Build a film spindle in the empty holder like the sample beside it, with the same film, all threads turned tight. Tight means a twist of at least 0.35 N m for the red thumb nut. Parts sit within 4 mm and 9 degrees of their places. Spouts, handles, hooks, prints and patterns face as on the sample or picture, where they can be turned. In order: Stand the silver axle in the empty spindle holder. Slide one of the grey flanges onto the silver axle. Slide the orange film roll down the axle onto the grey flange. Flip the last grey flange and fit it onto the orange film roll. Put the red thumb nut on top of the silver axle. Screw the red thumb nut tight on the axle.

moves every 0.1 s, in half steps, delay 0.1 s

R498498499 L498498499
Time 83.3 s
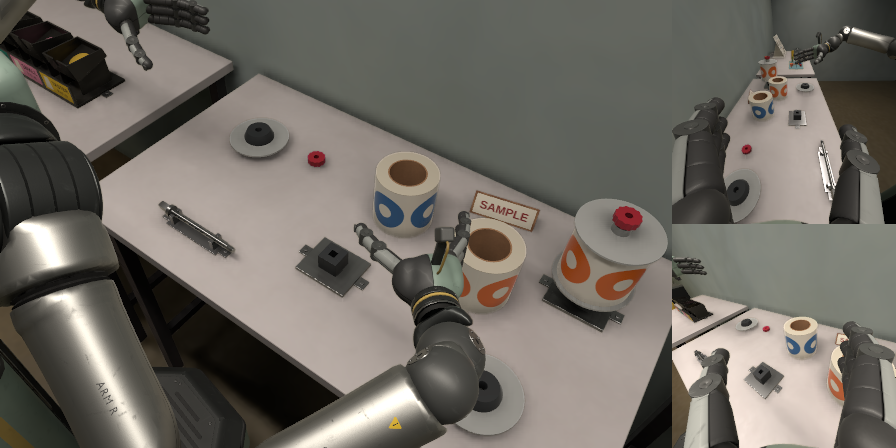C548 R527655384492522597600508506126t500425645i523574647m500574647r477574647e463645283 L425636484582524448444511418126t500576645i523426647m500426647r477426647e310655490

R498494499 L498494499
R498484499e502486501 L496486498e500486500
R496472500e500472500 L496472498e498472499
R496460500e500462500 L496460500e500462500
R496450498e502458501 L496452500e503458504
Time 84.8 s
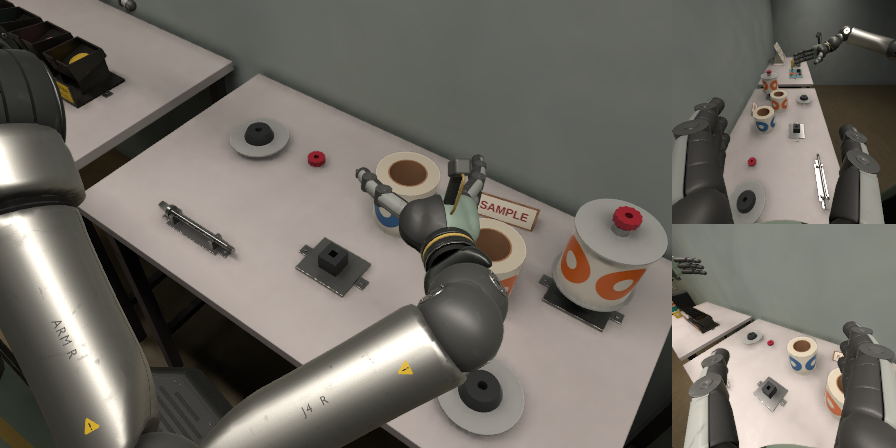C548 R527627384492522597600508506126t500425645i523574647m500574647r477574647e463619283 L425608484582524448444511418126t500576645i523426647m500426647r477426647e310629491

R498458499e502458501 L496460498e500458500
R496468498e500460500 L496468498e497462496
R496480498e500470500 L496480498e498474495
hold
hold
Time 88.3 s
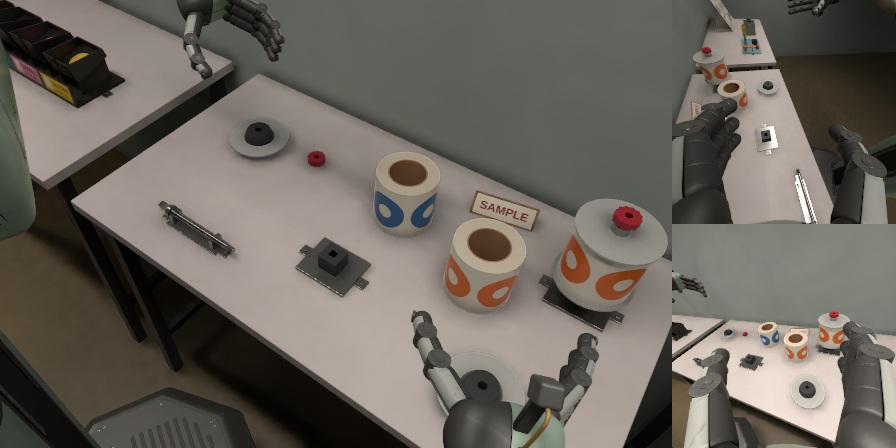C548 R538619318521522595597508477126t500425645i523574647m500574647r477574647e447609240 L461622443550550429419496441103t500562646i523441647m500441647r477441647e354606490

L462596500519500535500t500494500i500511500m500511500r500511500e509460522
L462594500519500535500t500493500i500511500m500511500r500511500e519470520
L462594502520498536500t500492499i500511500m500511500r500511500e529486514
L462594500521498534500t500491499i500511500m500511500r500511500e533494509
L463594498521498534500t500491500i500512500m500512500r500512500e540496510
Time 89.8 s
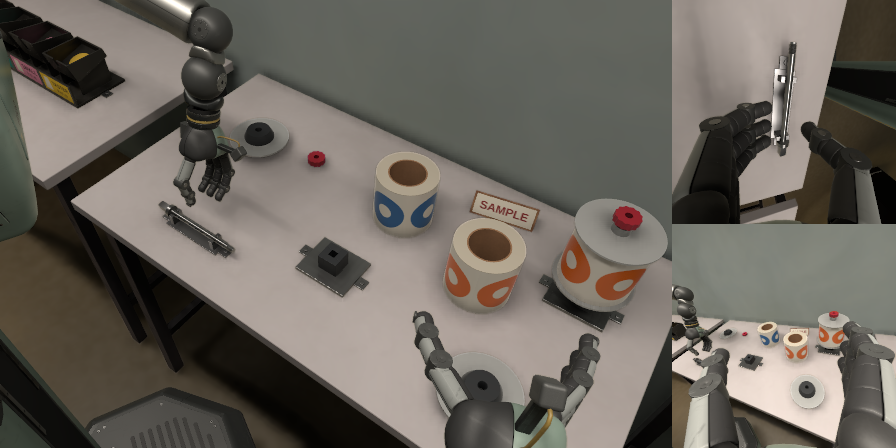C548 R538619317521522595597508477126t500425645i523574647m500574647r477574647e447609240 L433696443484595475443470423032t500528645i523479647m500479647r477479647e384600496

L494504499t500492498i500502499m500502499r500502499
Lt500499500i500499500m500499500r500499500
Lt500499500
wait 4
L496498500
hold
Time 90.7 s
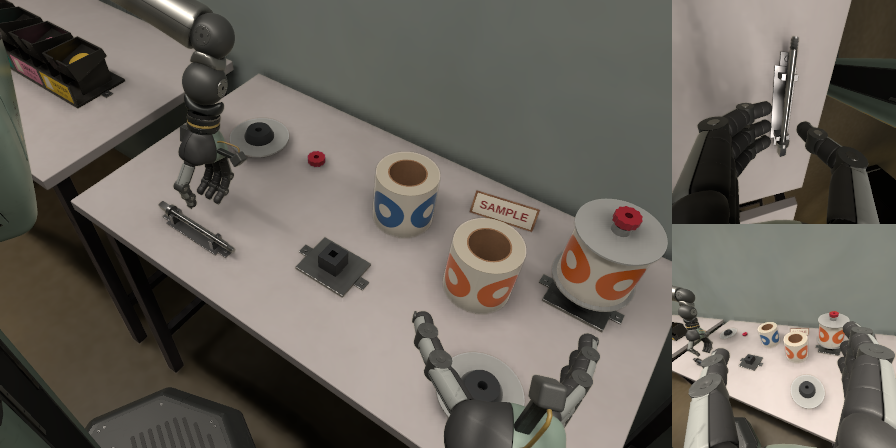C548 R538619317521522595597508477126t500425645i523574647m500574647r477574647e447609240 L433697443483596476443471423029t500524645i523478646m500478646r477478646e386601495

hold
hold
L494520495
L488544488502502501500
L485554486502504501500
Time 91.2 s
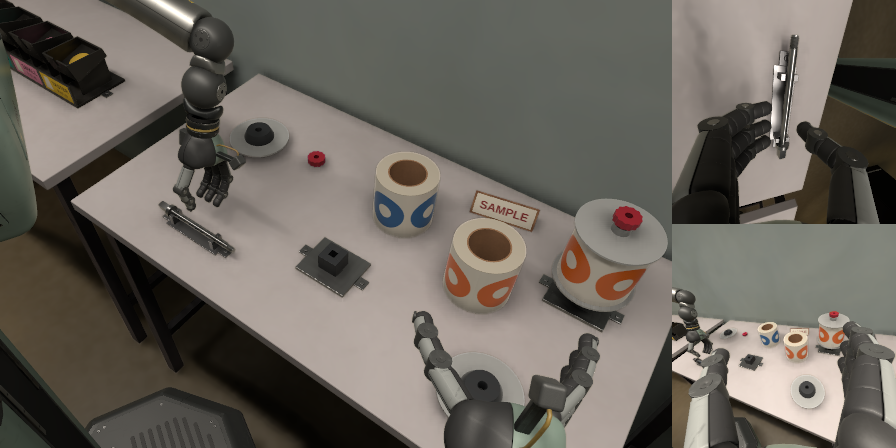C548 R538619317521522595597508477126t500425645i523574647m500574647r477574647e447609240 L432700442483596476443471423029t500524645i523478646m500478646r477478646e386602495

L487554485
L488548488
L491534491
L493520497
L496510498
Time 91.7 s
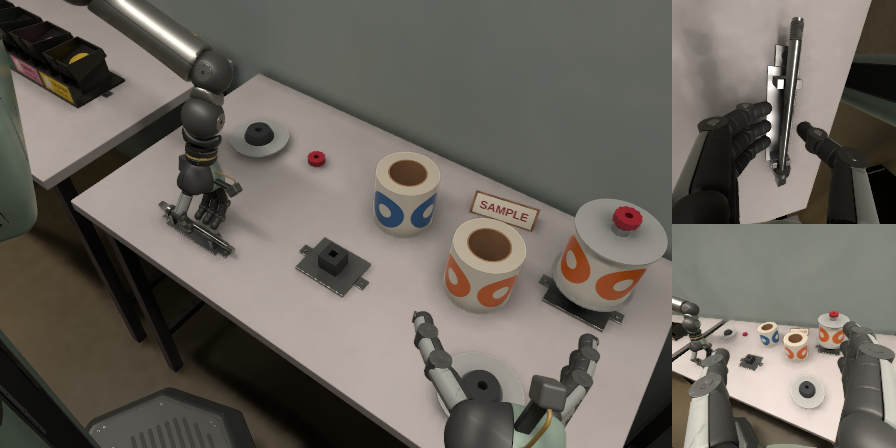C548 R538619317521522595597508477126t500425645i523574647m500574647r477574647e447609240 L429712439482596477442471424029t500524645i523478646m500478646r477478646e387609491

hold
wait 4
Lt500497500i500502500m500502500r500502500
L497498501t500494500i500506500m500506500r500506500
Lt500491500i500509500m500509500r500509500
Lr500507501
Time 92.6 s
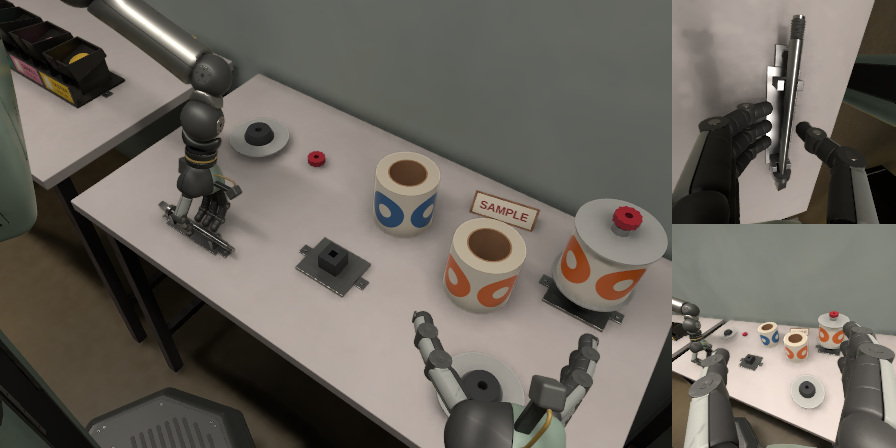C548 R538619317521522595597508477126t500425645i523574647m500574647r477574647e447609240 L429713439482596477442471424025t500522645i523479646m500479646r477479646e387609491

Lt500492497i500503499m500503499r500503499
Lt500480491i500509496m500509496r500510496
Lt500471483i500515494m500515494r500516493
Lt500471483i500516494m500516494r500516494
Lr500515494
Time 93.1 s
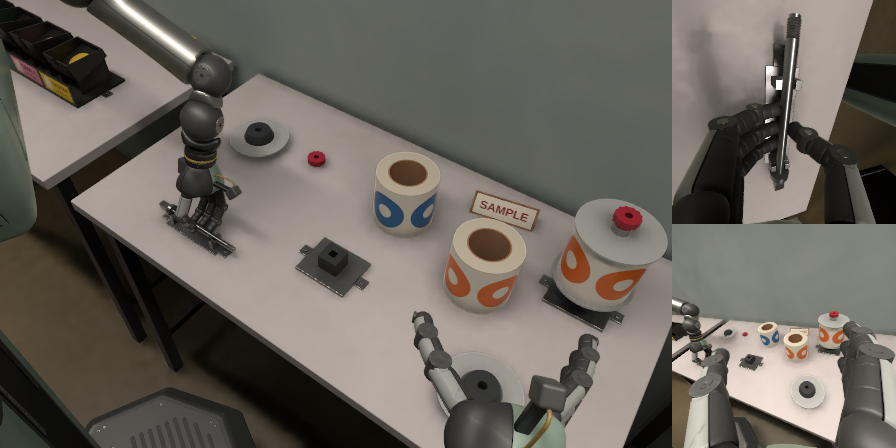C548 R538619317521522595597508477126t500425645i523574647m500574647r477574647e447609240 L429713439482596477442471424006t500512643i523488645m500488645r477488645e387609491

hold
hold
L499500502i500514494
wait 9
L499496502
L499492502
L499488502
L499474502
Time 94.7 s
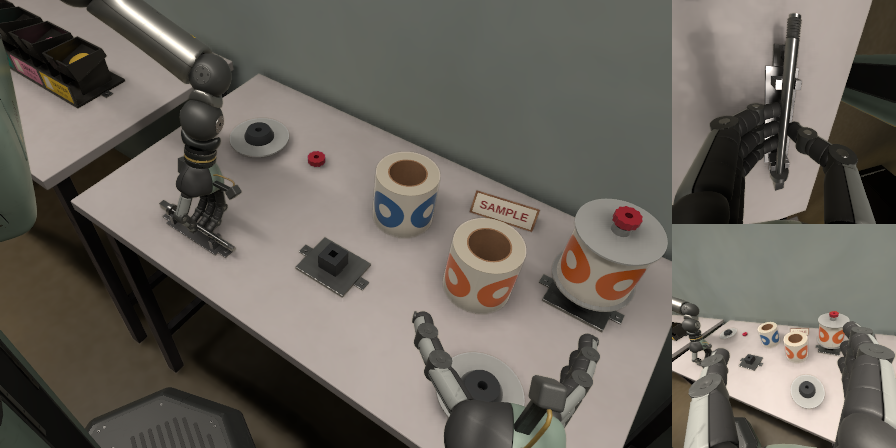C548 R538619317521522595597508477126t500425645i523574647m500574647r477574647e447609240 L429712439482596477442471424005t500511643i523489645m500489645r477488645e386609491

L498456499498502499500t500474485
L508438497494502493500
L520428494488502488500e483462521
L535430492483502481500e479462521
L547448489478502476500
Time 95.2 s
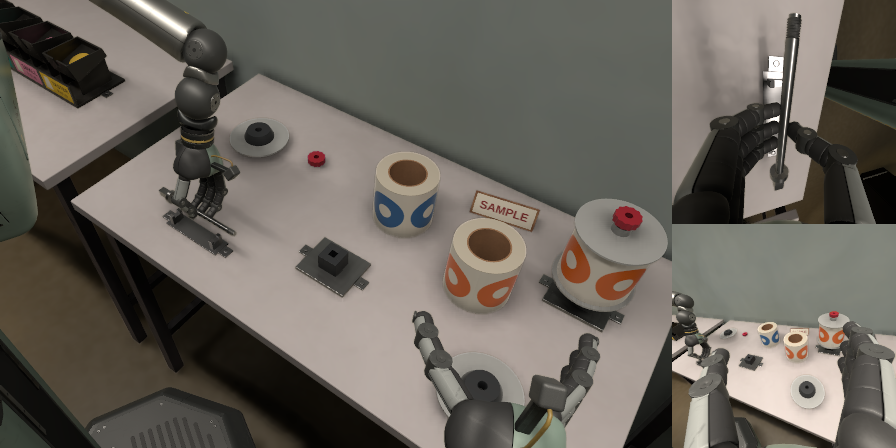C548 R538619317521522595597508477126t500425645i523574647m500574647r477574647e447609240 L432699438487595473440471426005t500511643i523489645m500488645r477488645e384603495

L550464488475502473500
L553468487474502470500
L553468487474502470500
L552468489476504471500
L553470487476504471500
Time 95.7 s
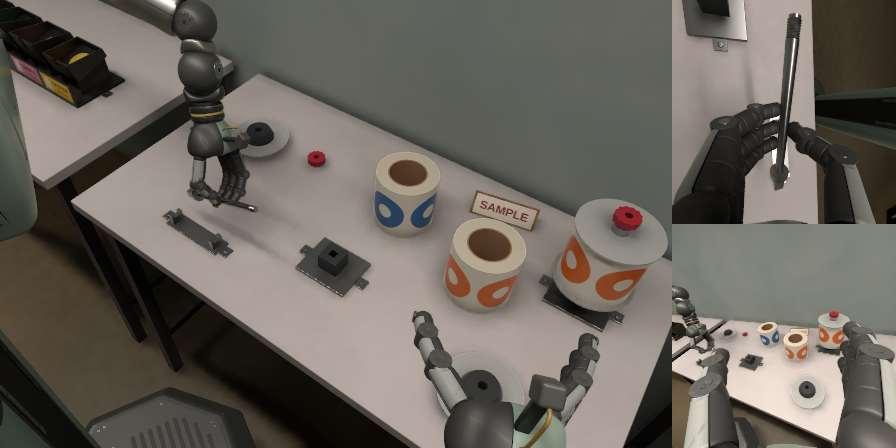C548 R538619317521522595597508477126t500425645i523574647m500574647r477574647e447609240 L446688434509587452431471434005t500511643i523489645m500488645r477488645e376598497

L554472488476502471500
L552474489475502473500
L552474489474502470500
L551478486474502470500
L551482486476502471500
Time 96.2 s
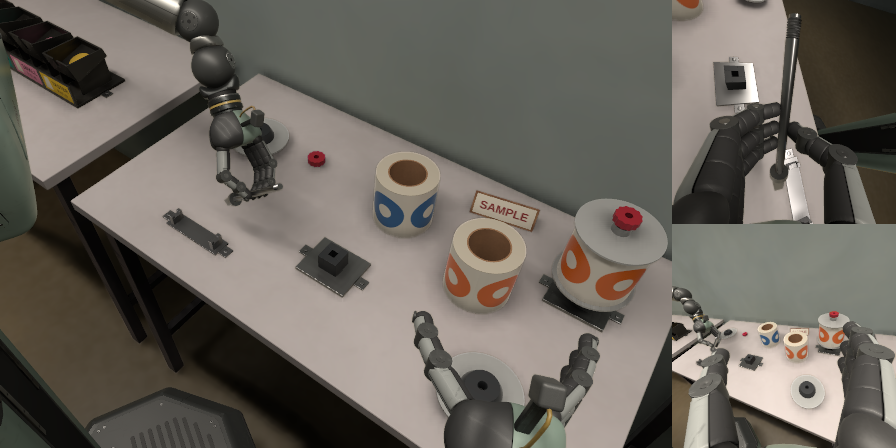C548 R538619317521522595597508477126t500425645i523574647m500574647r477574647e447609240 L462681430529568433422476442005t500511643i523489645m500488645r477488645e374600496

L553482486476502471500
L553486487475502473500
L553486486475502473500
L552488485476502471500
L552488485476502471500
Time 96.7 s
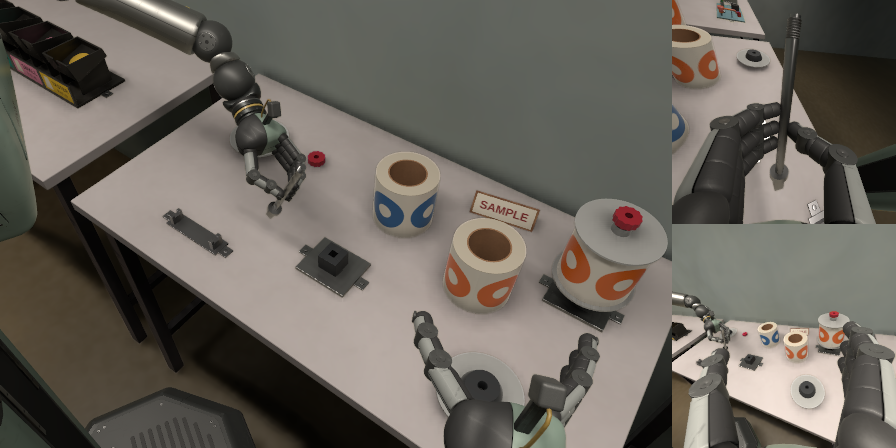C548 R538619317521522595597508477126t500425645i523574647m500574647r477574647e447609240 L478676425541541419416484449005t500511643i523489645m500488645r477488645e379608492

L553488486476502471500t500475486
L553488486476502471500
L552490485475502473500
L544502488480502477500
L526522492487500485500
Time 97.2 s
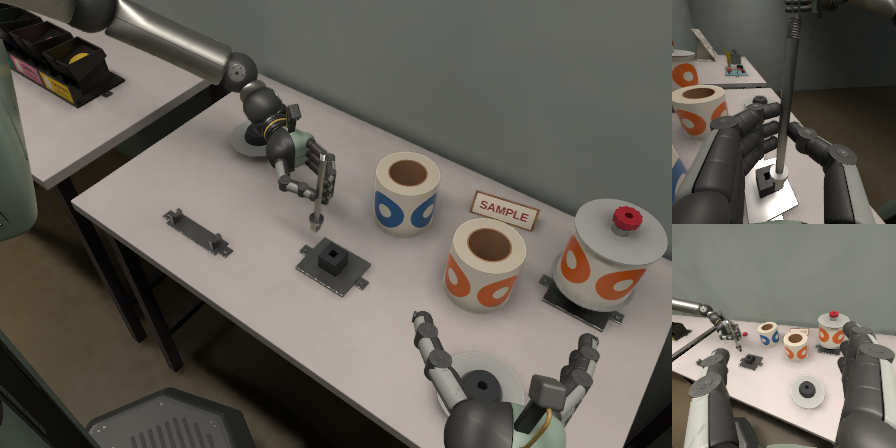C548 R538619317521522595597508477126t500425645i523574647m500574647r477574647e447609240 L493672421546509412412496453005t500511643i523489645m500488645r477488645e392619483

L511530496494500493500
L503520499497500496500
L499506502
L497502501
hold
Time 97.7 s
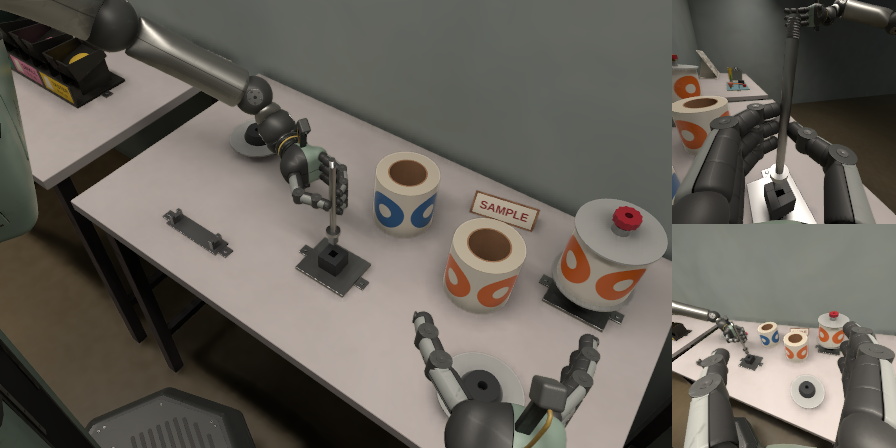C548 R538619317521522595597508477126t500425645i523574647m500574647r477574647e447609240 L497677419546500411411500454005t500511643i523489645m500488645r477488645e400623476

hold
hold
hold
L495506496500494500500
L495514491500488500500
L494520488500486500500
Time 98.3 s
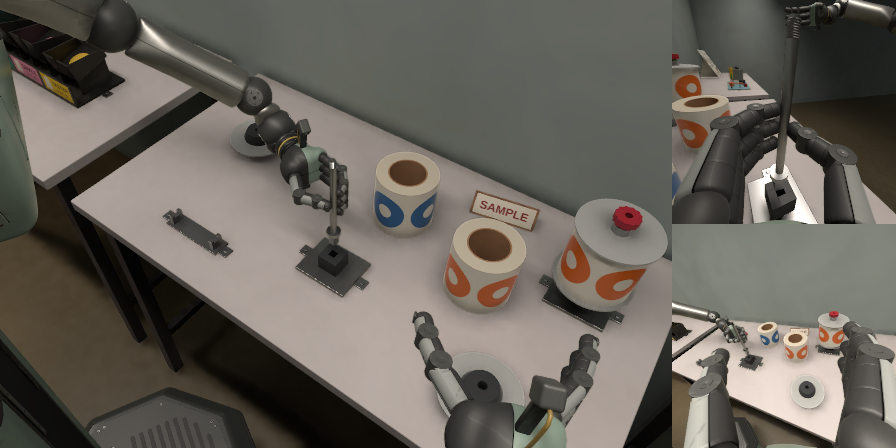C548 R538619317521522595597508477126t500425645i523574647m500574647r477574647e447609240 L498678419548500412412499452005t500511643i523489645m500488645r477488645e399623476

L497516492500488500500
L496514494500490500500
L498510499
L496508500
L497504501
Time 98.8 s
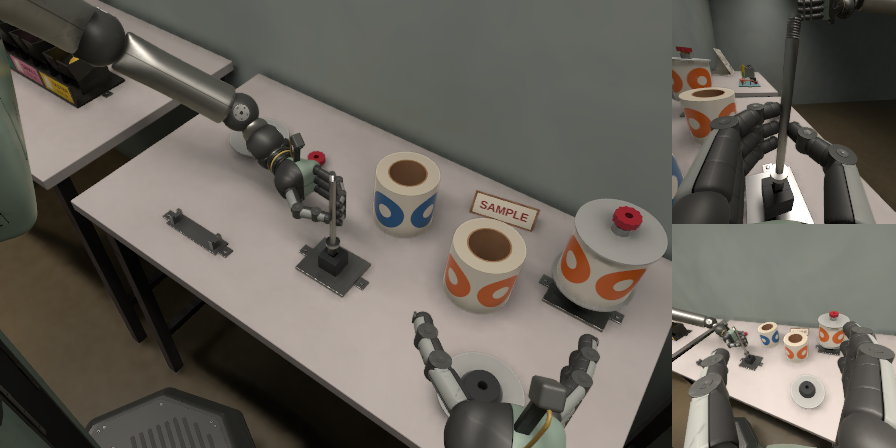C548 R538619317521522595597508477126t500425645i523574647m500574647r477574647e447609240 L497683417556500417417499444005t500511643i523489645m500488645r477488645e394628473

L497506501
L497506501
hold
hold
hold
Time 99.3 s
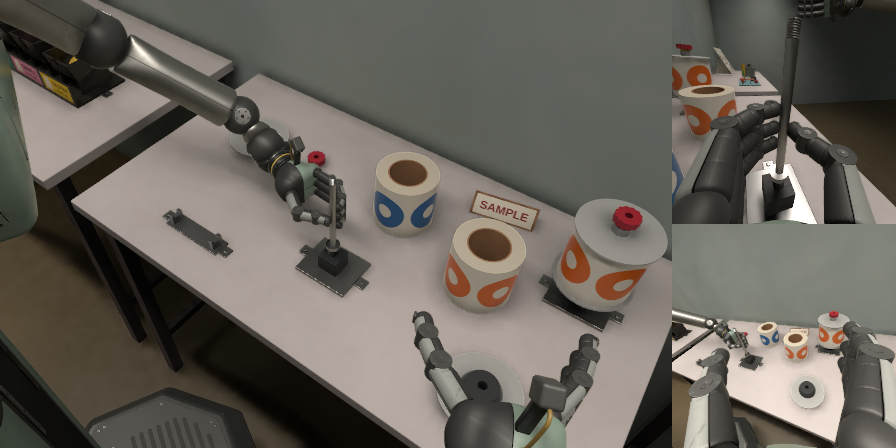C548 R538619317521522595597508477126t500425645i523574647m500574647r477574647e447609240 L497685417556500417417499444005t500511643i523489645m500488645r477488645e395628472

L497506501
L497514501
L498518499
L497518501
L497516501
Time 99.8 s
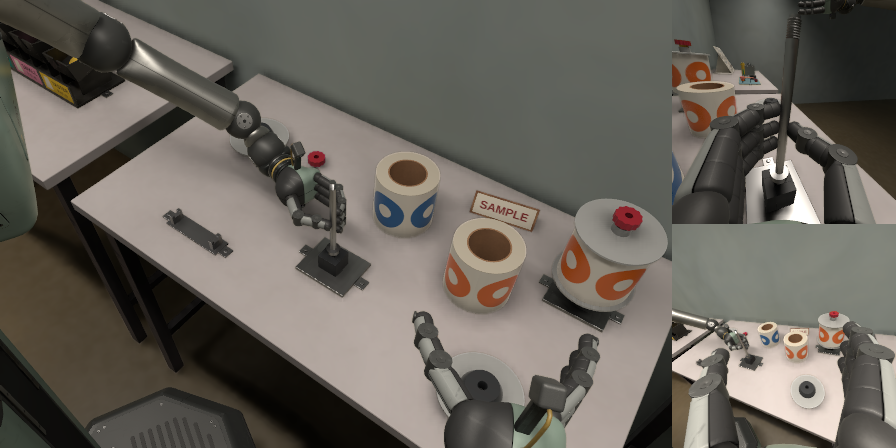C548 R538619317521522595597508477126t500425645i523574647m500574647r477574647e447609240 L497688417556500417417499444005t500511643i523489645m500488645r477488645e397629471

L497514501
L496508500
L496502500
Lt500476487
L497502501501500503500
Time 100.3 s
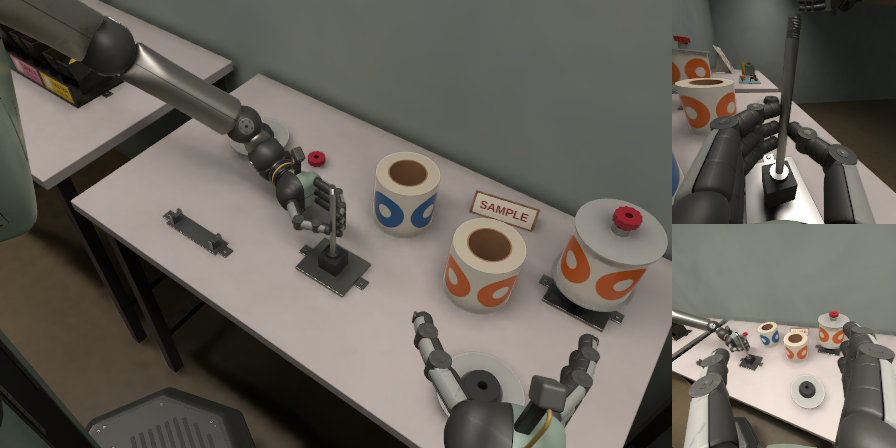C548 R538619317521522595597508477126t500425645i523574647m500574647r477574647e447609240 L497690417556500417417499444005t500511643i523489645m500488645r477488645e399630469

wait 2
Lt500481490i500511495m500511495r500511495
L497498501t500494498i500504499m500504499r500504499
Lt500501500i500499500m500499500r500499500
hold
Li500499500m500499500r500499500
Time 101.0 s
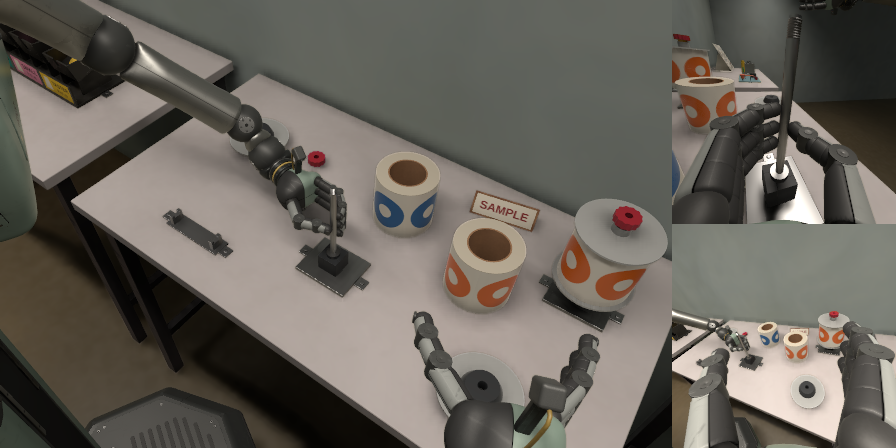C548 R538619317521522595597508477126t500425645i523574647m500574647r477574647e447609240 L498690417556501417417499444007t500513643i523488645m500488646r477487646e399629469

L495498502t500500499i500499500m500499500r500499500
L486498515t500502500i500497500m500497500r500497500
L476498533t500508500i500492500m500492500r500492500
L463498549t500510501
L458498555i500494501m500494501r500494501
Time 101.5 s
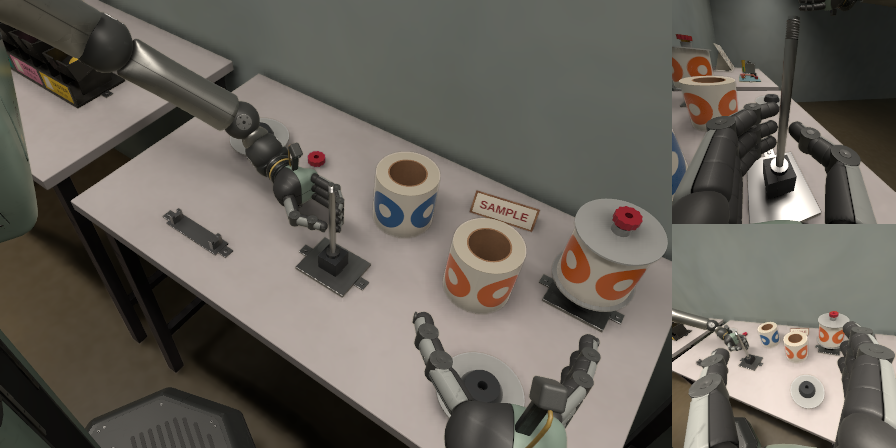C548 R538619317521522595597508477126t500425645i523574647m500574647r477574647e447609240 L495690421556501417417499444014t500516643i523484645m500484646r477484646e397629471

L462498553t500505501
L471498537i500498501
L483498523
L490498511t500501501m500499500
L496498503
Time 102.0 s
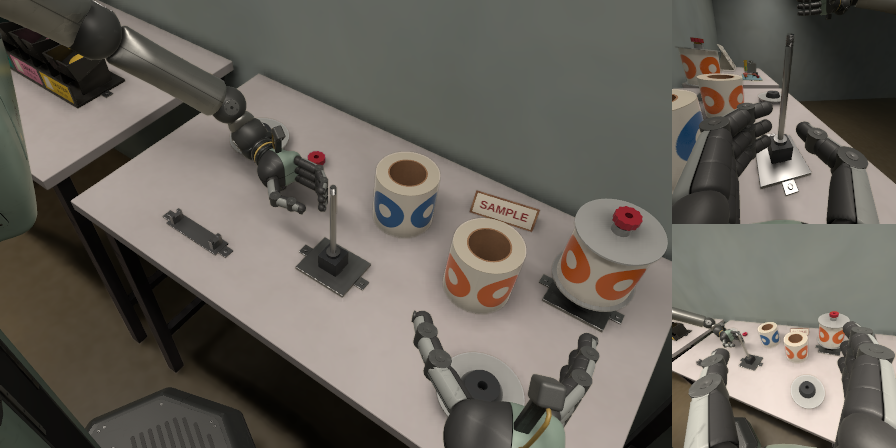C548 R538619317521522595597508477126t500425645i523574647m500574647r477574647e447609240 L487690432556501417417499444028t500524644i523478647m500478646r477478647e392626476

hold
hold
hold
Lt500502501i500496501m500498501r500496501
Lt500513504i500480504m500487504r500480504
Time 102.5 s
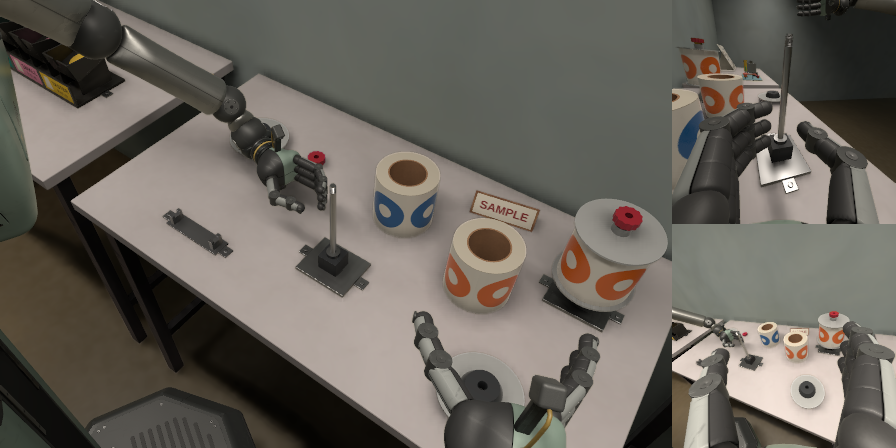C548 R538619317521522595597508477126t500425645i523574647m500574647r477574647e447609240 L487690433556501417417499444029t500524645i523478647m500477646r477478647e392626476

Lt500527505i500451500m500469504r500451500
Lt500541501i500439491m500457500r500439491
Lt500538497i500442480m500462496r500442480
Lt500527496
Lt500517495m500489497
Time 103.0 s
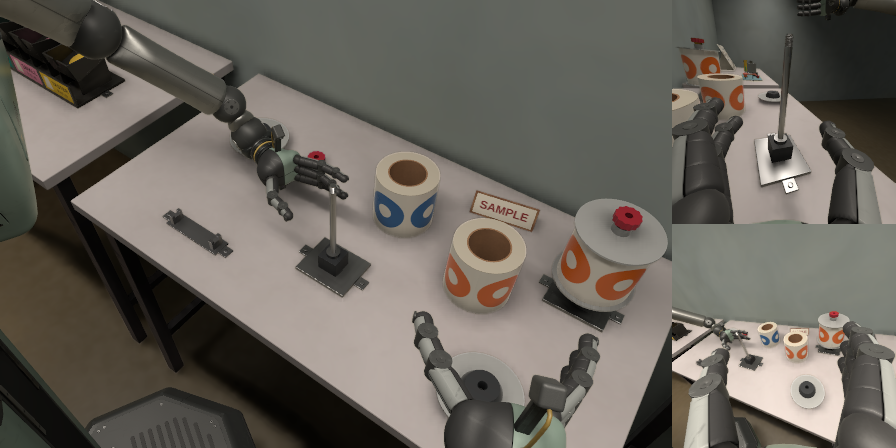C548 R538619317521522595597508477126t500425645i523574647m500574647r477574647e447609240 L487690433556501417417499444104t500559649i523417642m500437650r477417643e392626476

Lt500509497i500492493r500492493
hold
L493498506506498496500t500499499i500497498m500504500
L487498518517496493500t500494500m500508500
L478498532528494487500t500491500m500510500e458474533
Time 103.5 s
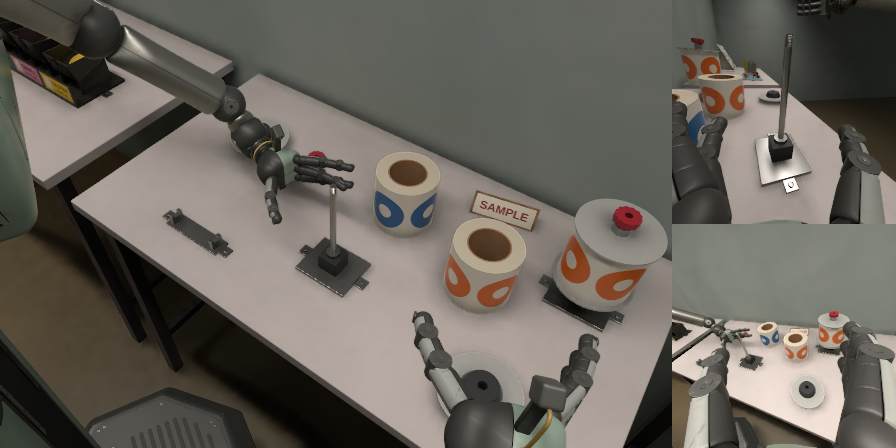C548 R538619317521522595597508477126t500425645i523574647m500574647r477574647e447609240 L487690433556502417417500444126t500574645i523398629m500427647r477398629e391625476

L470498545541490480500t500490500m500510500e443464541
L462498553549488477500t500491500m500510500
L460498556553488477500t500492500m500510500
L463500555554490479500t500494500m500510500
L463500553556494480500t500494499m500504499
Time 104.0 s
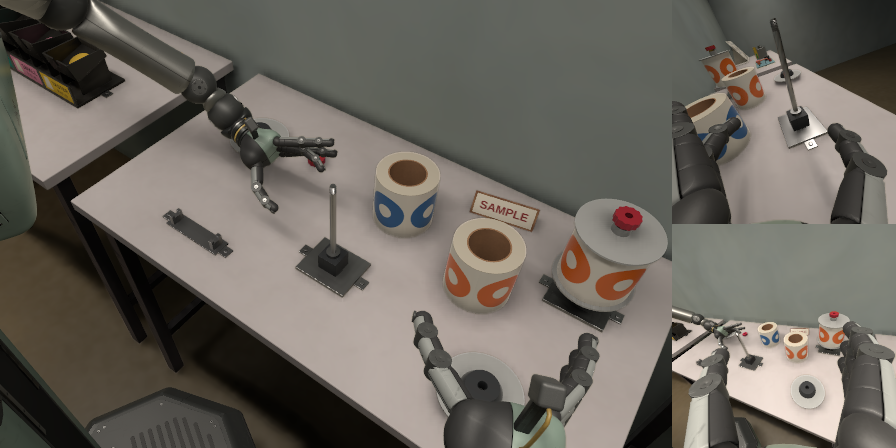C548 R538619318521522595597508477126t500425645i523574647m500574647r477574647e447609240 L479691445565521427426537444100t500561646i523397629m500443647r477398629e375616487

L464500552557498483500t500494499m500504500
L464498552557500487500t500501500m500505500r500500501
L463498551557500487500t500490501i500502502m500524499r500502502
L462500553557502487500t500501500i500501500m500501500r500500501
L463500553558502490500t500497499m500495500
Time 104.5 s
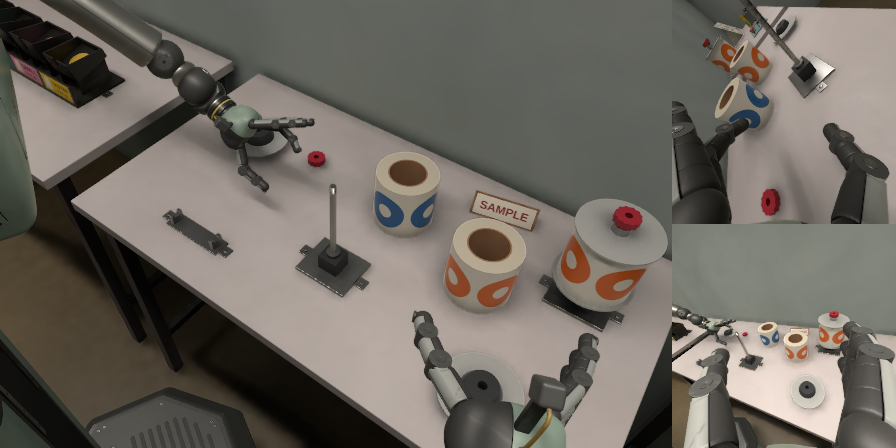C548 R538619318521522595597508477126t500425645i523574647m500574647r477574647e447609240 L470692460572545448436572473083t500556646i523397629m500455647r477397629e362603494

L464500552558504494500t500496499i500498498m500491500
L463502551559508497500t500498499i500498498m500495499
L464500552557510501500m500497500
L464500552556512502500i500496496m500498500
L464500552557512505500i500496496
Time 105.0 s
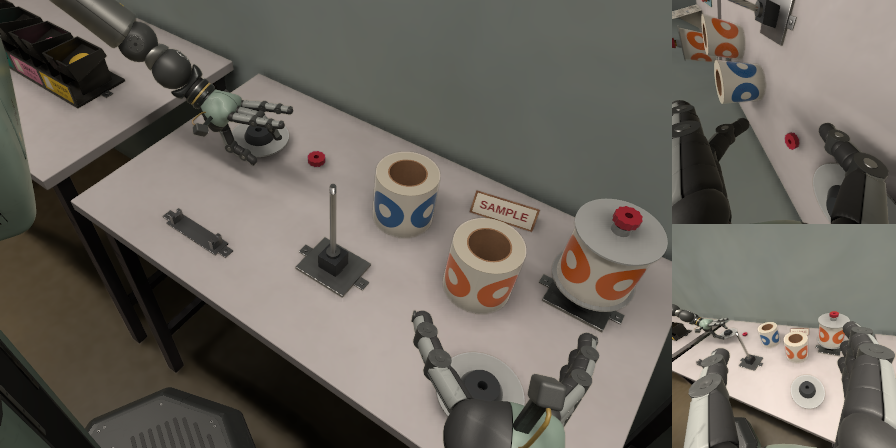C548 R538619318521522595597508477126t500425645i523574647m500574647r477574647e447609240 L460693476573563473440577520082t500551645i523401632m500451646r477397629e353591497

L464502552556514507500
L464502552557514510500
L464502552557516511500
L464502552555516515500
L466502553553516519500
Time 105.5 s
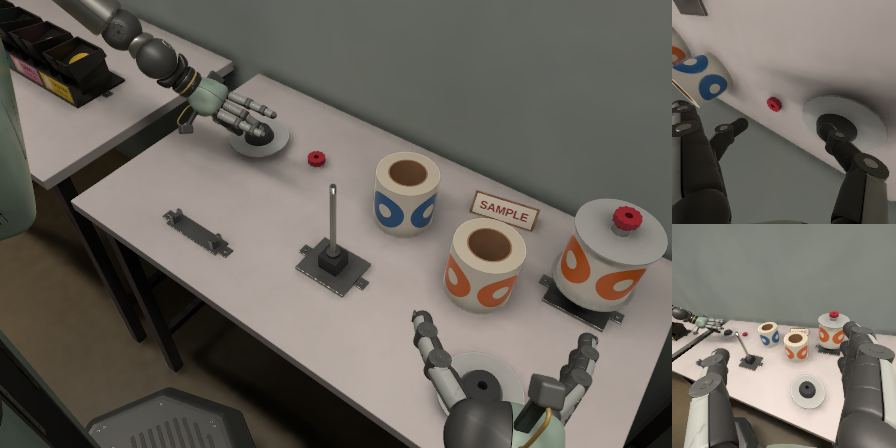C548 R538619318521522595597508477126t500425645i523574647m500574647r477574647e448609240 L450694491566575501442550565083t500551645i523401633m500450647r477397629e349584498

L465502550552518520500
L468502544546516520500
L477502534535512515500
L484500524524508509500
L490500513513504506500
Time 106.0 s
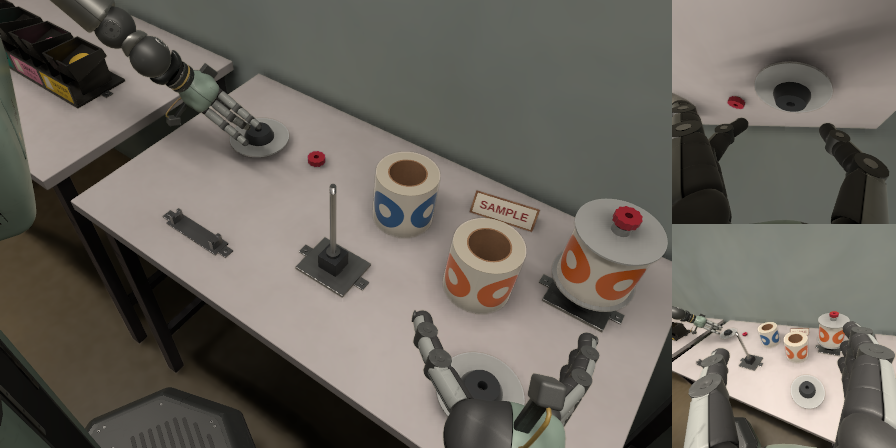C548 R538619318521522595597508477126t500425645i523574647m500574647r477574647e448609240 L442695504555579526449507586083t500551645i523401633m500450647r477397629e348583498

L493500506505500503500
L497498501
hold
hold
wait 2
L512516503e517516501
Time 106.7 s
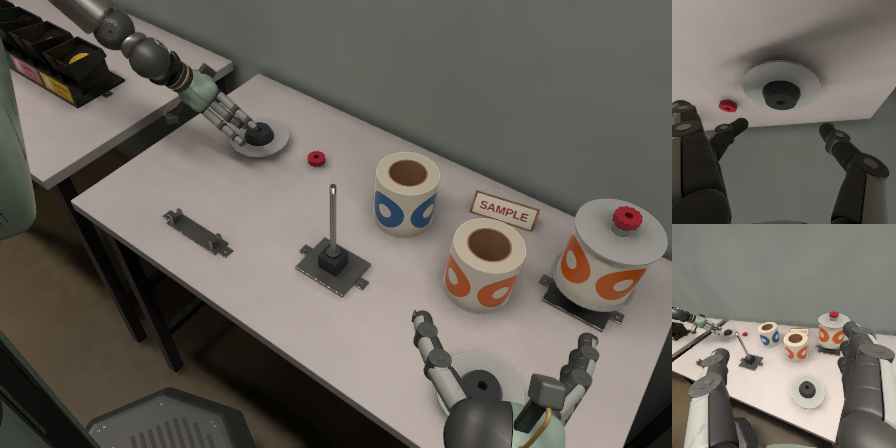C548 R538619318521522595597508477126t500425645i523574647m500574647r477574647e448609240 L441695506554579530451500587083t500551645i523401633m500450647r477397629e348583498

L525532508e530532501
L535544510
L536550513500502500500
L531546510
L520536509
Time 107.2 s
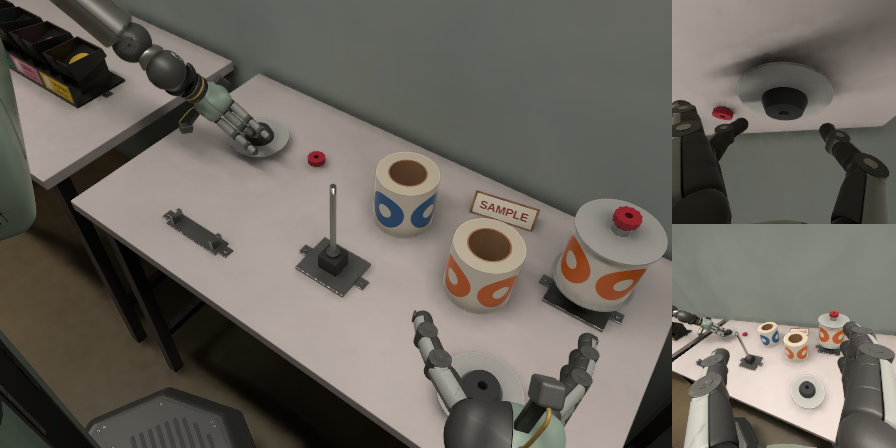C548 R538619318521522595597508477126t500425645i523574647m500574647r477574647e448609240 L448704508554579530451500587083t500551645i523401633m500450647r477397629e355591497

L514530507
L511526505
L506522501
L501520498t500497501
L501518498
